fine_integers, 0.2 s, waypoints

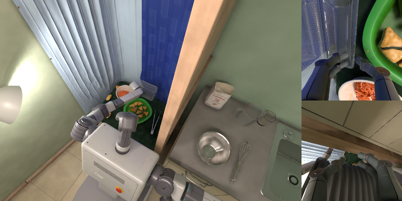R 178 -261 265, 75 58 -31, 4 -50 -86, 30, tips 0 -24 146, 12 23 147, -12 23 147. L 768 301 47, 27 2 -96, -96 -6 -28, 16, tips 0 17 145, 12 -16 147, -12 -16 147. Camera 3 -191 1605, 43 20 -88, 50 -87 5
17833,-26106,26453,-19330,4687,-9008,2970,0,-2399,14561,1152,2280,14665,-1152,2280,14665,76766,30085,4712,-21335,20011,-2812,1625,0,1722,14535,1151,-1613,14677,-1151,-1613,14677

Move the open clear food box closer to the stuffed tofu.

17803,-26111,26483,-19334,4689,-9002,3019,0,-2409,14622,1151,2330,14690,-1151,2330,14690,77398,30215,2848,-21346,20005,-2777,1698,0,1749,14586,1151,-1701,14678,-1152,-1701,14678
